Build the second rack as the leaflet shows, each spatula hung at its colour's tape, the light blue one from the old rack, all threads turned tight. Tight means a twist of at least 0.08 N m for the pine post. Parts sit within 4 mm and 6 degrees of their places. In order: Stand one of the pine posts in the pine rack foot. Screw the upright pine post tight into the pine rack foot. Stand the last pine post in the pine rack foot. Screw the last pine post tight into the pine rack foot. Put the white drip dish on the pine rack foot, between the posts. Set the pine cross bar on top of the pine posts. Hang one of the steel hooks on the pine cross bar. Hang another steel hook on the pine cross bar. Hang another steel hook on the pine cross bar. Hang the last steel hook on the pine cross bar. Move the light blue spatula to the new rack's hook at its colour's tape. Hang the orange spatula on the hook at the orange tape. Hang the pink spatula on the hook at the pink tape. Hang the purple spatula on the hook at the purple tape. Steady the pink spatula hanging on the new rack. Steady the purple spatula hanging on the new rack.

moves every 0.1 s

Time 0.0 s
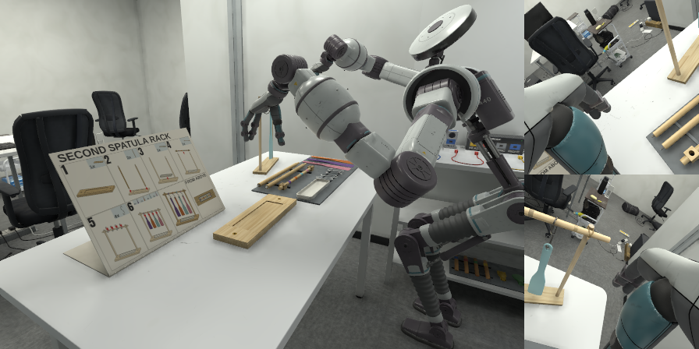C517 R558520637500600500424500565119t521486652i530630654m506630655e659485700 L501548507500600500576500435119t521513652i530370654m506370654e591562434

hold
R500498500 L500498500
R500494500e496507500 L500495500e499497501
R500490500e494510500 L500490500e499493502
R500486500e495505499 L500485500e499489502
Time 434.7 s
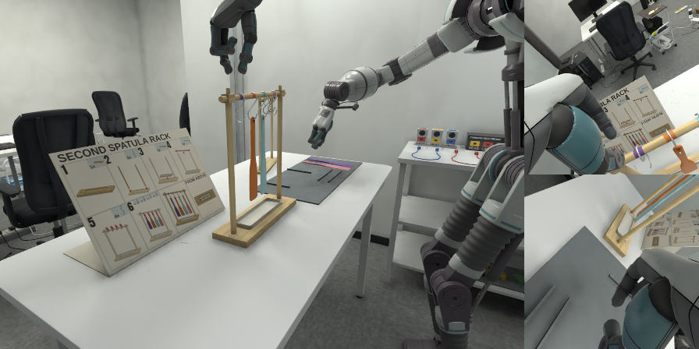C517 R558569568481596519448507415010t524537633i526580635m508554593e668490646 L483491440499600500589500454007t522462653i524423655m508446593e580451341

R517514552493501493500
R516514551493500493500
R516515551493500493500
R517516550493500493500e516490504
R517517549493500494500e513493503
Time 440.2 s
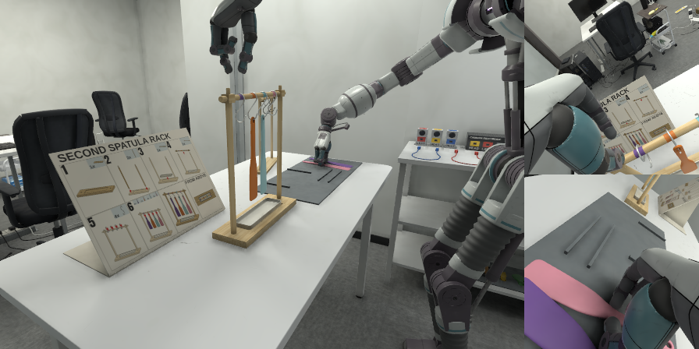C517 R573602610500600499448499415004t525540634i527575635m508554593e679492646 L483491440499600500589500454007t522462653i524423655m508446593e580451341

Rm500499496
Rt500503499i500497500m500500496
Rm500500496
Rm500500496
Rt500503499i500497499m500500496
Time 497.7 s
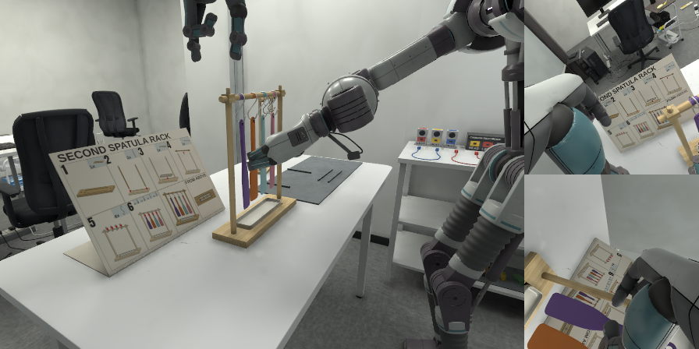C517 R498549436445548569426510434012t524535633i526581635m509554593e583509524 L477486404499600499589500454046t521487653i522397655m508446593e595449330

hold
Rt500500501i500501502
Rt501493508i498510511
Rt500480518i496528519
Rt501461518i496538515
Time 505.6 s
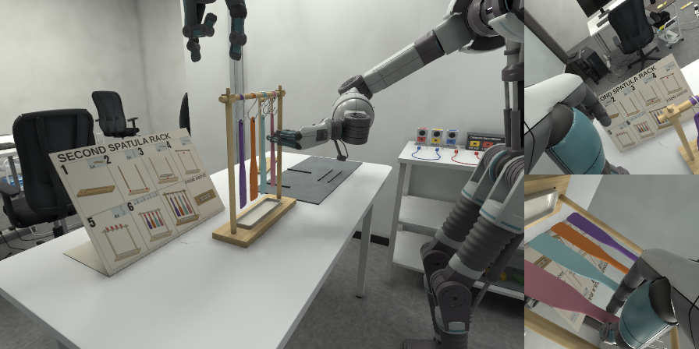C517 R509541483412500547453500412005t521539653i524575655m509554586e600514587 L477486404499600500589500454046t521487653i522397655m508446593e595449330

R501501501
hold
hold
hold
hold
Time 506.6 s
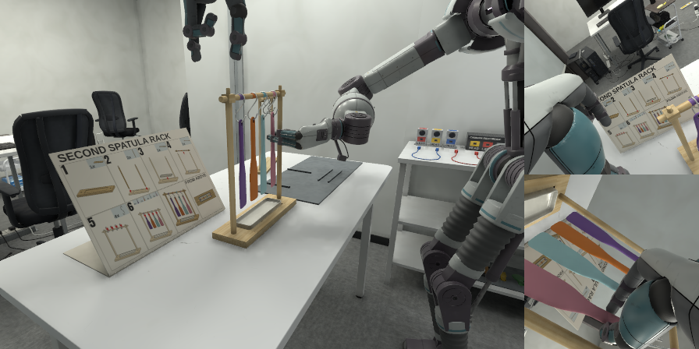C517 R509541483412500548452500412005t521539653i524575655m509554586e600514587 L477486404499600499589500454046t521487653i522397655m508446593e595449330

R499500498498507501500
R499500497498508502500
R499500498498507502500
R500502499499504501500e498504491
R500502500
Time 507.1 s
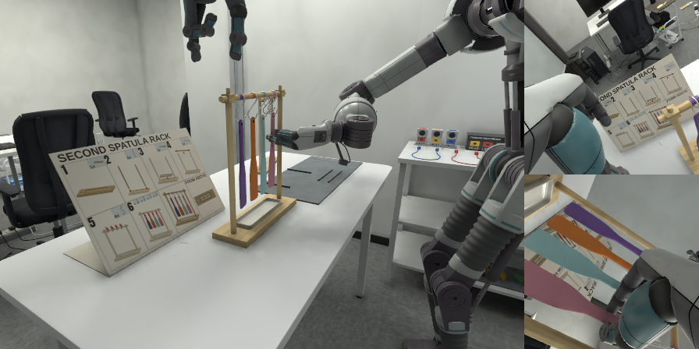C517 R509541483418499558442496418005t521539654i524575655m509554586e600519580 L477486404499600499589500454046t521487653i522397655m508446593e595449330

R500501501500501500500
hold
hold
hold
Rt500502500i500499500
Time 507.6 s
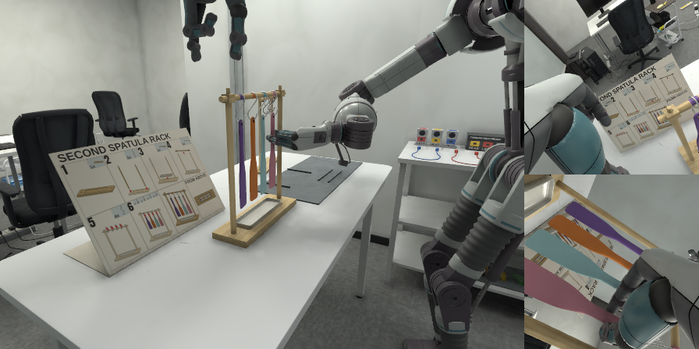C517 R509541483419499558442495419005t521539654i524575655m509554586e600519579 L477486404499600499589500454046t521487653i522397655m508446593e595449330

Rt501500500i500499500
Rt500499500i500501500
hold
Rt500499500i500501500
Rt500499500i500502500
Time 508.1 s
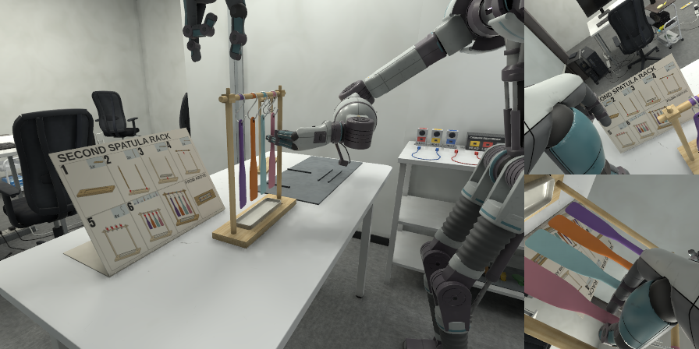C517 R509541483419499558442496419007t522537654i524576655m509554586e600519579 L477486404499600499589500454046t521487653i522397655m508446593e595449330

Rt500495500i499505500
Rt500493500i499508500m500500503
hold
Rt500498500m500500503
Rm500500503
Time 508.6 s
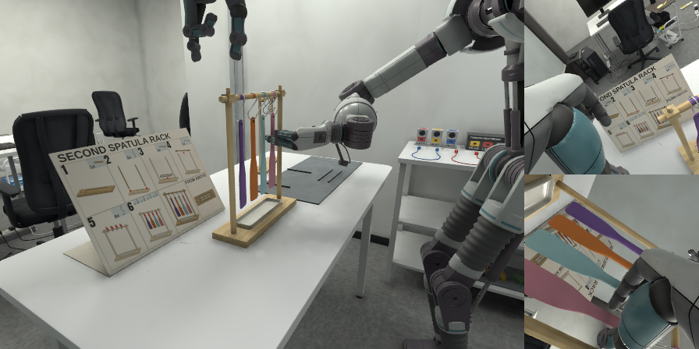C517 R509541483419499558442496419018t521531654i523584655m509554589e600519579 L477486404499600499589500454046t521487653i522397655m508446593e595449330

hold
Rm500500503
hold
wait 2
R506500495
R513500490
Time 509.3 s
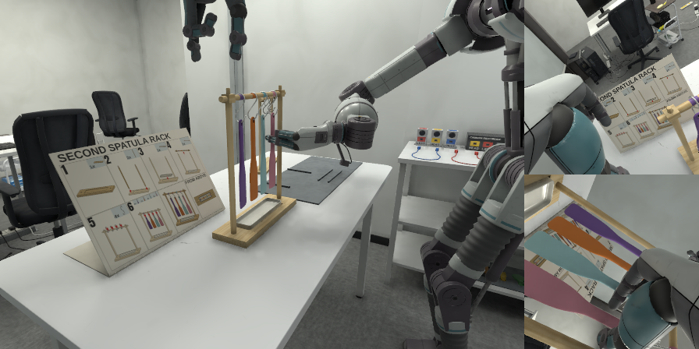C517 R511541482419500558442496419018t521531654i523585655m509554592e600520579 L477486404499600499589500454046t521487653i522397655m508446593e595449330

R516500488
R515500488e500503493
R511500484500499500500
R505499480500497500500 L500500500
R496501474501495499500
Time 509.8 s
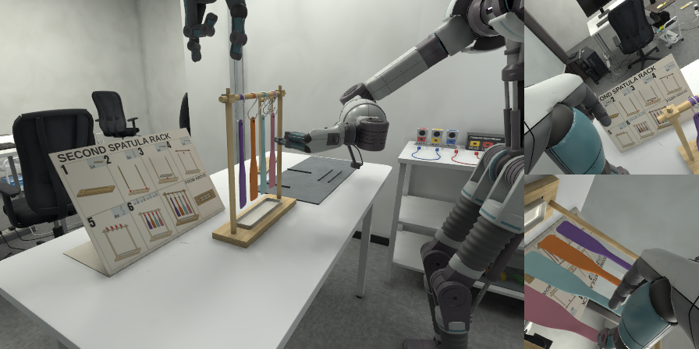C517 R516541473417500556444496417018t521531654i523585655m509554592e600522574 L477486404500600499589500454046t521487653i522397655m508446593e595449330

R488499468501494499500e487495480
R483498464501493499500e485492478
R482499463501492499500e486492478
R482499464501492499500e487492478
R482498465501492499500e487491479
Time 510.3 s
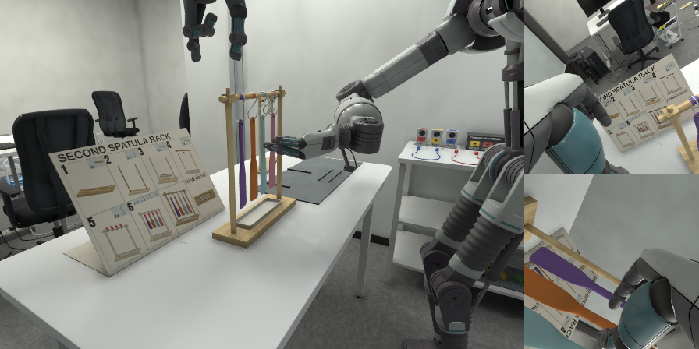C517 R507541453411499545455499411018t521531654i523585655m509554592e593519562 L477486404499600499589500454046t521487653i522397655m508446593e595449330

R483498466501492499500e488491479
R484499469501493499500e489492481
R484499479500494499500e492492487
R484500489500496499500
R485499498
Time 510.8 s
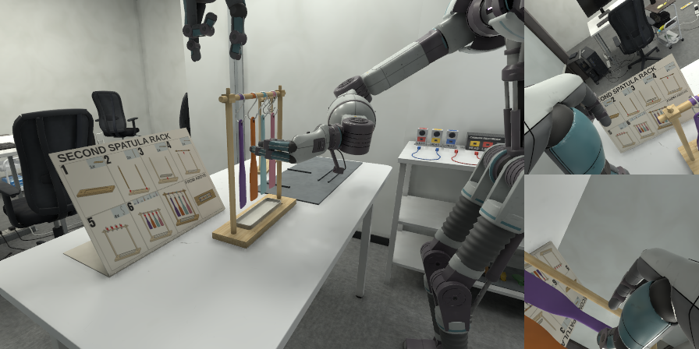C517 R498540440407500536464500407018t521531654i523585655m509554592e588515553 L477486404499600499589500454046t521487653i522397655m508446593e595449330

R488500503
R492500504
hold
hold
hold
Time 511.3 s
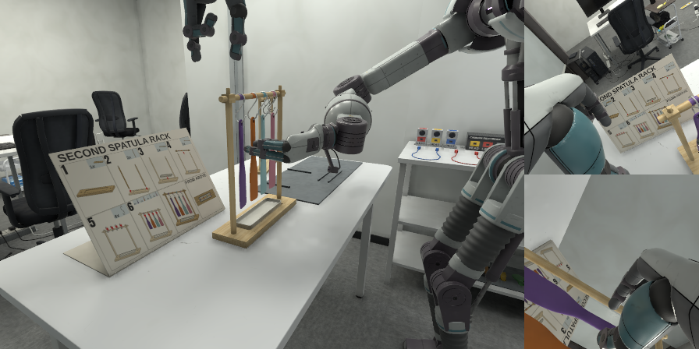C517 R495540441407500536464500407018t521531654i523585655m509554592e587514553 L477486404499600499589500454046t521487653i522397655m508446593e595449330

R496502503500498500500
R491503506500496500500
R489503506
R490501504e497495503
R491500503e496495501
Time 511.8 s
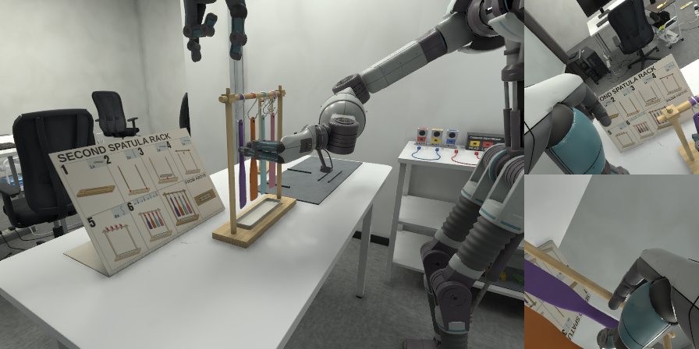C517 R491541444405500533467500405018t521531654i523585655m509554592e587512555 L477486404499600499589500454046t521487653i522397655m508446593e595449330

R491500503e498496501
hold
R498500501
hold
R500500500
Rt500504500i500498500
